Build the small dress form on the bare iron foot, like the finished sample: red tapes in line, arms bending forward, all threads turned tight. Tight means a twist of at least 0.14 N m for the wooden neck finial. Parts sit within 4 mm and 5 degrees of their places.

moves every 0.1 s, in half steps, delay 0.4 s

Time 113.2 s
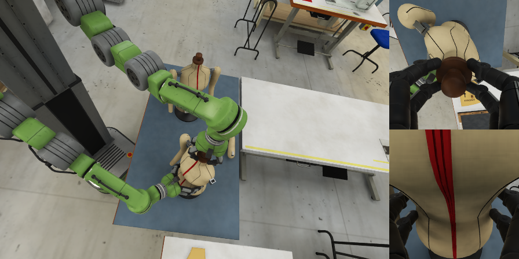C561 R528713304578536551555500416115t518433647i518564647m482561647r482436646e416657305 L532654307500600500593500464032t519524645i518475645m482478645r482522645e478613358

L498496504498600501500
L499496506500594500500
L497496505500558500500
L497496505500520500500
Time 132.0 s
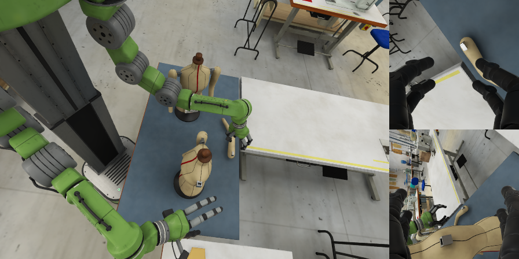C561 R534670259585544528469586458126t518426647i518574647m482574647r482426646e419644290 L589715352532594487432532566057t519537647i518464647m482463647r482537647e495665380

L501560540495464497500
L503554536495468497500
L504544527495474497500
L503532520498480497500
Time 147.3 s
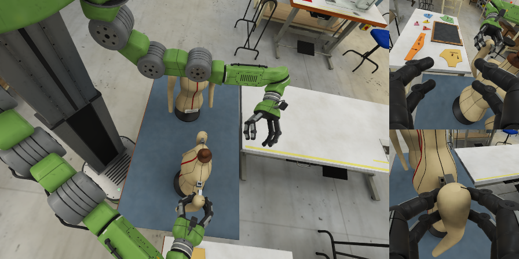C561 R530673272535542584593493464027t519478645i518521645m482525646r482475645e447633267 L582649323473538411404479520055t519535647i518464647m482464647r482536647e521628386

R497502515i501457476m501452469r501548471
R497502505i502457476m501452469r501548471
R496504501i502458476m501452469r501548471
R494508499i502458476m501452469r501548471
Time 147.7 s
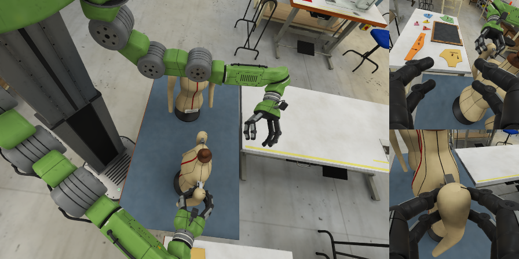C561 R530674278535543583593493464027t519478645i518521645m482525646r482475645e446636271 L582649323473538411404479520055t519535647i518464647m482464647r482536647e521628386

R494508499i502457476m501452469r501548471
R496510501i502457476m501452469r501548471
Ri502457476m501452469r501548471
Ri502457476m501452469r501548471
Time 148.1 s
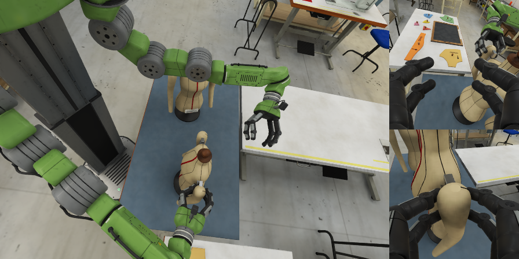C561 R530675279535542584593493464027t519478645i518521645m482525646r482475645e446637272 L582649323473538411404479520055t519535647i518464647m482464647r482536647e521628386

Ri502457476m501452469r501548471
Ri502457476m501452469r502548471
Ri502458476m501452469r502548471
R494506502i502458476m501452469r502548471
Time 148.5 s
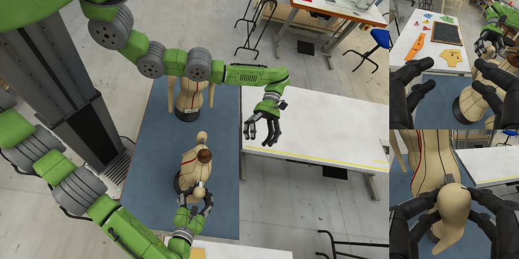C561 R531676279535541584593493464027t519479645i518521645m482525646r482475645e446638272 L582649323473538411404479520055t519535647i518464647m482464647r482536647e521628386

R494494502i502458476m501452469r502548471
R494484499i502458476m502452469r502548471
R495482484i502458476m502452469r502548471
R491488469i502458476m502452469r502548471
R488494463i502458476m502452469r502548471
R490496465i502458476m502452469r502548471
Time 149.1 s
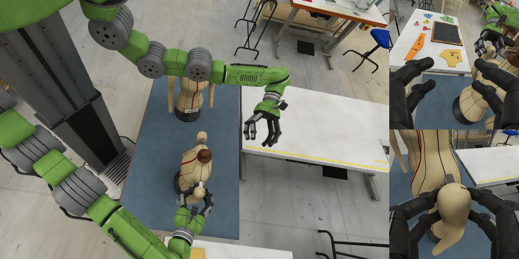C561 R530675279535542584593493464027t519478645i518521645m482525646r482475645e446637272 L582649323473538411404479520055t519535647i518464647m482464647r482536647e522628386

R494496479i502458476m502452469r502548471
Ri502458476m502452469r502548471
R494498502i502458476m502452469r502548471
Ri502458476m502452469r502548471e503514498
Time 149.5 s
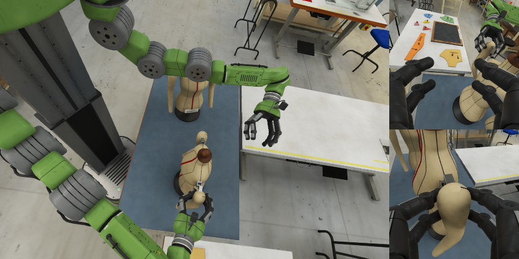C561 R530673274535542584593493464027t519478645i518521645m482525646r482475645e447634268 L582649323473538411404479520055t519535647i518464647m482464647r482536647e521628386

Ri502458476m502451469r502548471
Ri502458476m502451469r502548471e506508498
Ri502458476m502451469r502548471
Ri502458476m502452469r502548471
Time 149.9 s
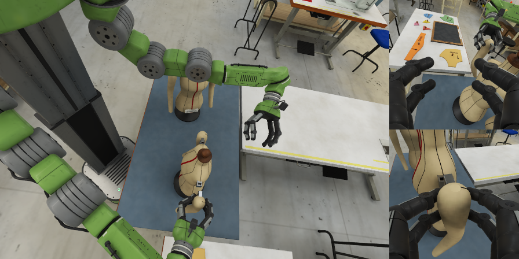C561 R530673271535542584593493465027t519478645i518521645m482525646r482475645e448632266 L582649323473538411404479520055t519535647i518464647m482464647r482536647e521628386

Ri502458476m502452469r502548471
Ri502458476m502451468r502548471
R495498507i502458476m502451468r502548471
R495498517i502458476m502451468r502548471
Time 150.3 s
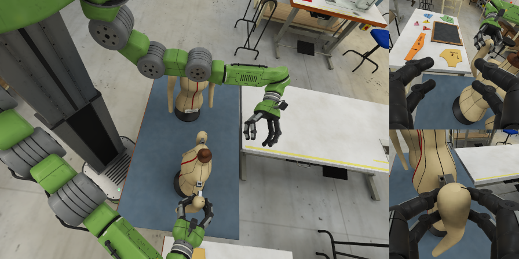C561 R530673271535542584593493465027t519478645i518521645m482525646r482475645e448634266 L582649323473538411404479520055t519535647i518464647m482464647r482536647e521628386

R496500524i502458476m502452469r502548471
R496502527i502458476m502452469r502548471
R497500525499500498500i502458476m502451468r502548470
R497500525i502458476m502451468r502548471
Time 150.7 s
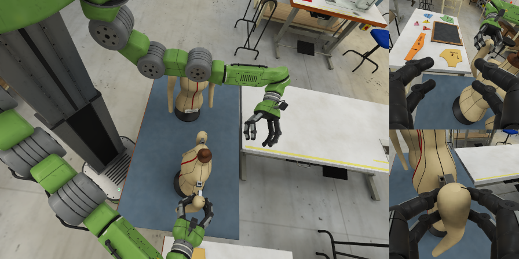C561 R530673271535542584593493464027t519478645i518521645m482525646r482475645e447634267 L582649323473538411404479520055t519535647i518464647m482464647r482536647e521628386

R495502519i502458476m502451468r502548470
R495502509i502458477m502452469r502548471
R497502502i502458477m502452469r502548471
R497506500i502458477m502451469r502548471
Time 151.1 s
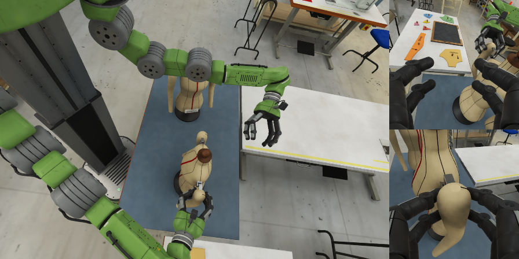C561 R530674277535543583593492464027t519478645i518521645m482525646r482475645e446637270 L582649323473538411404479520055t519535647i518464647m482464647r482536647e521628386

R494508499i502458476m502451468r502548470
R494508499i502458476m502451468r502548470
R496506501i502458477m502452469r502548471
Ri502458477m502452469r502548471
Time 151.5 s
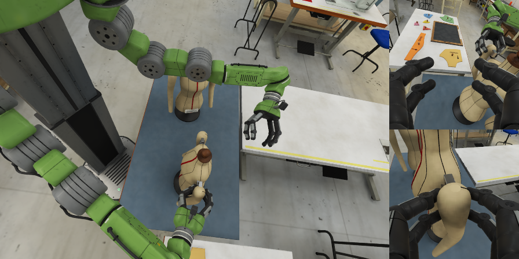C561 R530675279535543583593492464027t519478645i518521645m482525646r482475645e445639272 L582649323473538411404479520055t519535647i518464647m482464647r482536647e521628386

Rt499529487i502458477m502451469r502548471
R494498499i502458476m502451468r502548470
Ri502458476m502451468r502548470
Ri502458477m502452468r502548471
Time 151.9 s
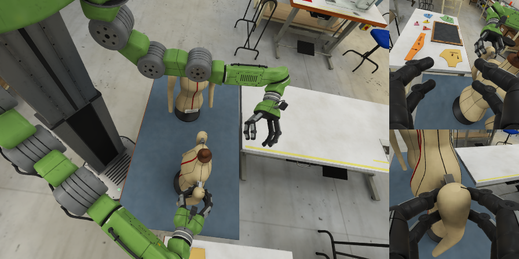C561 R530677279535543583593492464027t519478645i518521645m482525646r482475645e446640272 L582649323473538411404479520055t519535647i518464647m482464647r482536647e521628386

Ri502458477m502452469r502548471
Ri502458477m502452469r502548471
R494498499t500530486i502459477m502452469r502548471
Ri502459477m502452469r502548471
Ri502459477m502452469r502548471
Ri502459477m502452469r502548471
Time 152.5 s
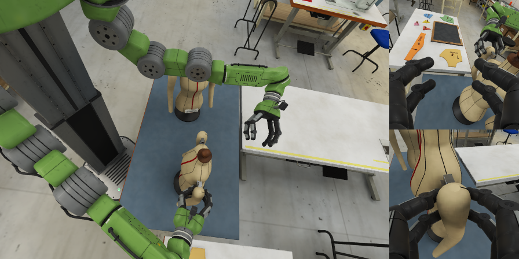C561 R530677279535543583593492464027t518478645i518521645m482524645r482475645e446640272 L582649323473538411404479520055t519535647i518464647m482464647r482536647e521628386

Ri502459478m502453470r502547472
R494504499t499529487i502459478m502453470r502547472
R496512501503498500500i502459478m502453470r502547472
R496514501i502459478m502453470r502547472
R496512501i502459478m502453471r502547472
R494506499i502460478m502453470r502547472
Rt500522491i502468486m502462481r502538482
Rt500508498i501488497m501486496r501514496
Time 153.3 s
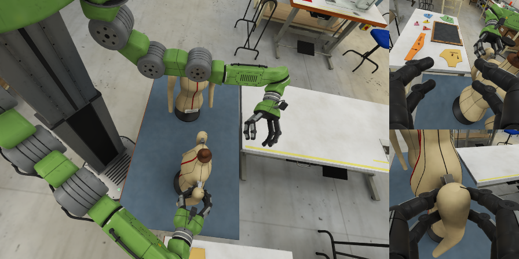C561 R530679279534542584593493465027t518478645i518521645m482524645r482475645e446640271 L582649323473538411404479520055t519535647i518464647m482464647r482536647e521628386

R496500501t500499500i500500501m500500501r500500501
Rt500499500i500501500m500501500r500499500
R496502501t500498500m500501500r500499500
Rt500498500i500501499m500501499r500499499
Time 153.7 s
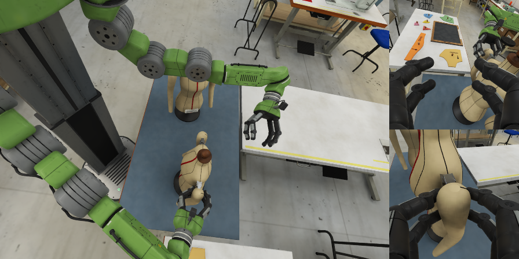C561 R530680278535541584593493465028t518478645i518521645m482525646r482475645e447640271 L582649323473538411404479520055t519535647i518464647m482464647r482536647e521628386

Rt500494500i500507500m500505500r500495500
Rt500490500i500513500m500509500r500490500
R496498501t500491501i500513501
Ri500508501m500505500r500495500
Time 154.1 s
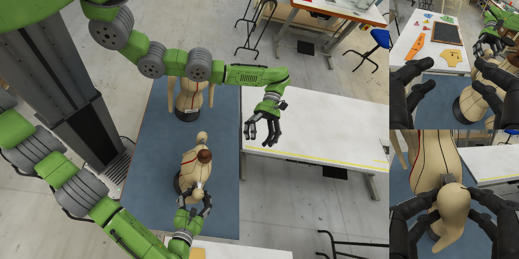C561 R530680278535542584593493465033t518475646i518524646m482527646r482472646e447640271 L582649323473538411404479520055t519535647i518464647m482464647r482536647e521628386

Ri500502500
hold
R490492490i500499500
R484484474
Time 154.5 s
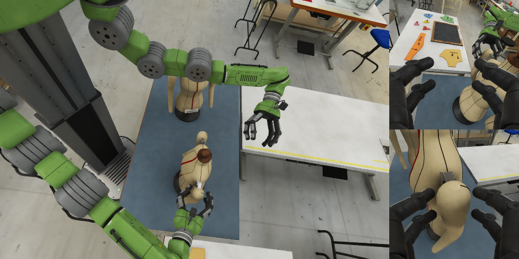C561 R530681278534542584593493465054t518465646i518535646m482535646r482464646e447640271 L582649323473538411404479520055t519535647i518464647m482464647r482536647e521628386

R478476456
R471470441t500499500i500501500m500502500r500499500
R464464436500504497500t500493500i500507500m500507500r500494500
R462462436501512494500t500488500i500513500m500513500r500488500
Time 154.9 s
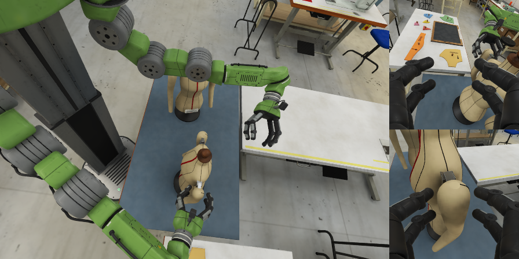C561 R530680277535542584593493465056t518464647i518536646m482535646r482463646e447639270 L582649323473538411404479520055t519535647i518464647m482464647r482536647e521628386

R462466449501512492500t500484500i500516500m500516500r500485500
R463472463502510493500
R474484480r500493500
R488494494502500499500
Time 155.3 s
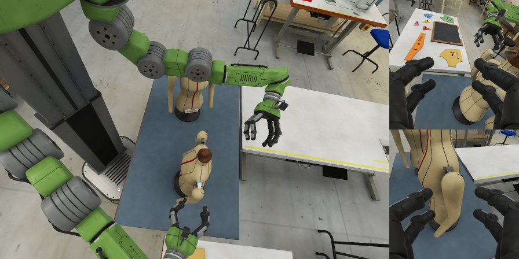C561 R524673264538541583592492462062t518461647i518539646m482539646r482461646e445633264 L583650323473538411404479520055t519535647i518464647m482464647r482536647e521628386

hold
hold
Re498534501
hold
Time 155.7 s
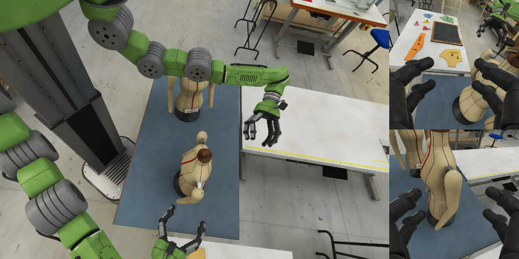C561 R518668256544539581589488457089t518447647i518552646m482552646r482448646e438634262 L582649323473538411404479520055t519535647i518464647m482464647r482536647e521628386

hold
hold
hold
hold
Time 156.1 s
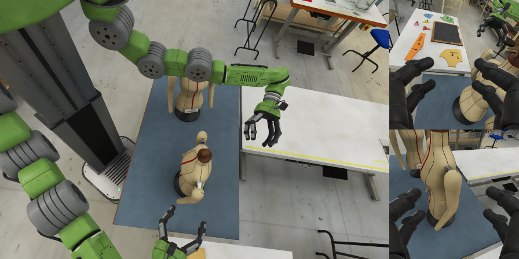C561 R519669256544539581589489457090t518447647i518552646m482553646r482447646e438634262 L583650323473538411404479520055t519535647i518464647m482464647r482536647e521628386

hold
hold
hold
hold
hold
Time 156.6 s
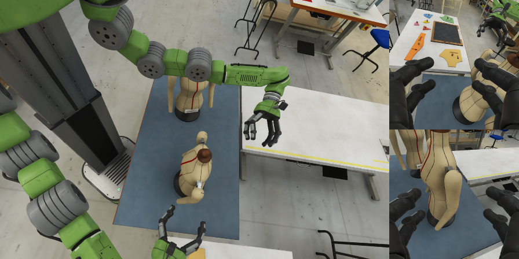C561 R519668256544538581589489457090t518447647i518552646m482553646r482447646e438635262 L582649323473538411404479520055t519535647i518464647m482464647r482536647e521628386

hold
hold
hold
hold
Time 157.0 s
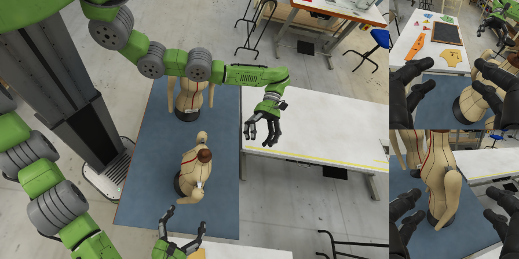C561 R519668256544539581590489457090t518447647i518552646m482553646r482447646e438635262 L582649323473538411404479520055t519535647i518464647m482464647r482536647e521628386

hold
hold
hold
hold
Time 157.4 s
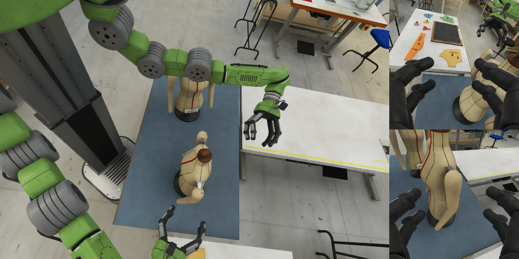C561 R519668256544538581590489457090t518447647i518552646m482553646r482447646e438635262 L582649323473538411404479520055t519535647i518464647m482464647r482536647e521628386

done
